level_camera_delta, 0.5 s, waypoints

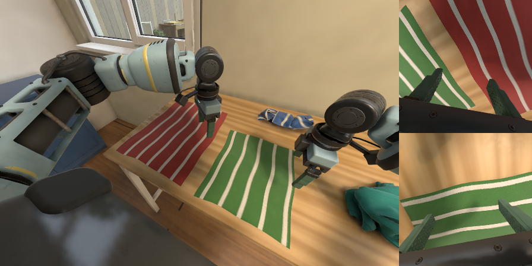R 301 359 219, 0 100 1, -47 1 -88, 110. L 21 318 363, 0 100 0, -31 0 95, 78. Base. Head 28 44. Camera 1252, 0 70 72, 100 0 0

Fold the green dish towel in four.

R500500500 L531522482500547500485 B500500500
